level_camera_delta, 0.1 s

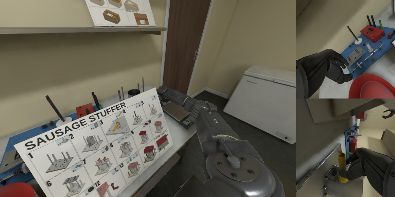R -39 493 620, -46 70 55, -76 1 -64, 7, tips 13 26 105, 13 53 105, 5 38 53, -9 36 47, -18 35 43. L -478 272 100, 0 100 0, 60 0 -80, 24, tips 13 -21 104, 18 -57 105, 3 -58 105, -10 -58 102, -23 -60 92. Base. Head -37 35. Camera 581, 0 58 82, 100 0 0

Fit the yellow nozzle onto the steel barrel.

R499503497499499499493t500513496i502489496m500500500r500500500l500500500 L500500500500500500499t500500500i500500500m500500500r500500500l500500500 B500500500
